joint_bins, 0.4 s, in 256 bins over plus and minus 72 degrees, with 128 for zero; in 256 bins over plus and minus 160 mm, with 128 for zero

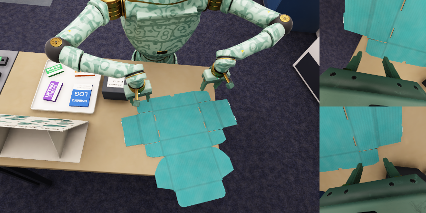R joints 109 47 -100 118 117 -93 95, 470 -172 836, 1 8 -100, 6 -99 -8, 60. L joints 110 47 -101 122 117 -92 106, 451 166 837, 0 -7 -100, 6 -100 7, 60. Torso joints 198. Base. Camera 971 -241 1745, -44 15 -88, 20 98 6

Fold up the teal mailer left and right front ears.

117 126 125 125 113 136 129 139 115 126 127 121 114 135 118 140 128 128 128 128
